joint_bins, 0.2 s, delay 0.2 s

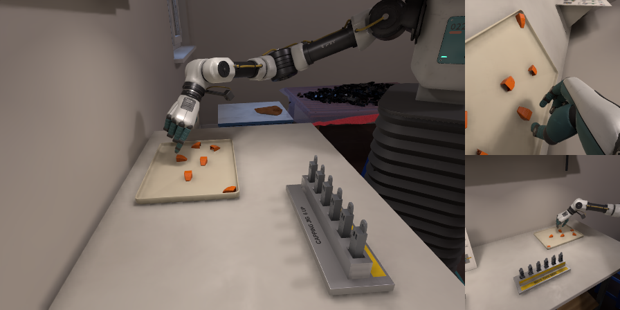R joints 15 66 84 75 -55 -51, 505 -601 53, 23 -34 -91, 82 57 0, 18, tips 15 23 124, 15 71 125, 6 43 74, -10 40 66, -21 39 59. Torso joints 269. Base. Camera 993 -53 366, -72 -53 -44, -58 82 -4

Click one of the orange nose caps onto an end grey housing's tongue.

129 122 123 127 129 121 49 128 128 128 128 128 128 128 128 128 128 128 128 128 128 128 128 128 128 128
